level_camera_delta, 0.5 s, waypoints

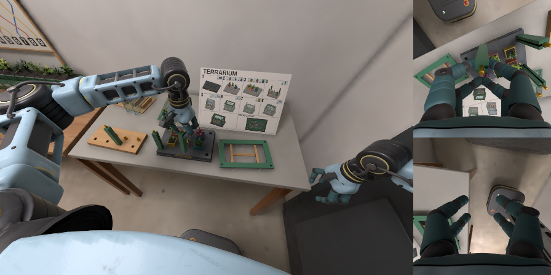R 391 515 165, 0 100 1, -2 1 -100, 46, tips 19 -31 131, 19 31 131, -19 30 131, -19 -30 131. L -81 428 350, 0 100 0, -85 0 53, 13, tips 19 14 129, 19 -15 130, -19 -5 127, -19 5 127. Base. Head 15 53. Camera 635, 0 80 60, 100 0 0

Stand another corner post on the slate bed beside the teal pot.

R502500500500499500501t500500500i500500500m500500500r500500500 L590534520501454500487t500475487i500539473m500528480r500472479 B499500500
